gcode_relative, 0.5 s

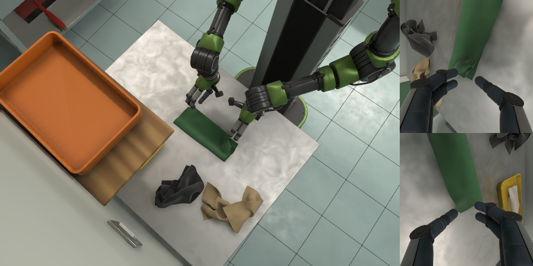R 370 -128 894, 54 1 -84, 83 -19 53, 31, tips 0 -24 146, 12 23 146, -12 24 147. L 363 60 894, 54 0 -84, -83 -19 -53, 31, tips 0 25 145, 12 -23 146, -12 -23 146. Base. Camera 729 210 2141, -21 -19 -96, -66 75 0

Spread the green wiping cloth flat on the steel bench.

T1 G91 G1 X3.0 Y-0.4 Z0.9 A1.7 B1.6 C-5.2 S41.1
T1 M100 (thumb) 0.0 -6.1 -0.1
T1 M100 (index) 0.0 5.9 0.2
T1 M100 (middle) 0.0 5.1 0.0
T2 G91 G1 X3.1 Y-0.1 Z-0.3 A-1.8 B1.5 C5.3 S41.7
T2 M100 (thumb) 0.0 5.2 -0.4
T2 M100 (index) 0.0 -5.3 -0.5
T2 M100 (middle) 0.0 -5.1 -0.2
